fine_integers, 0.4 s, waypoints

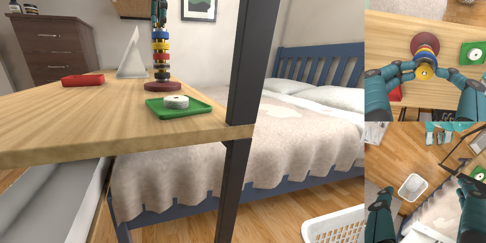R 335 -161 363, 0 0 -100, 0 100 0, 126, tips 0 -75 146, 12 74 147, -12 74 147. L 603 433 198, -1 1 -100, -61 -79 0, 35, tips 0 26 129, 12 -25 131, -12 -26 130. Base. Head 34 23. Camera 168 52 107, 76 52 -39, 56 -83 0
33514,-16131,36314,-8,-31413,0,12610,0,-7489,14558,1151,7363,14674,-1151,7363,14674,60259,43290,19830,-29663,10166,208,3458,0,2632,12917,1152,-2507,13069,-1152,-2564,13028,0,0,0,5939,3983

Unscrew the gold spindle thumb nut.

33514,-16110,36275,-3,-31415,1,12610,0,-7487,14560,1151,7361,14675,-1151,7360,14675,60247,43456,19854,-23269,21173,158,3468,0,2536,12929,1152,-2521,13065,-1152,-2577,13023,-35,21,4,5921,3973
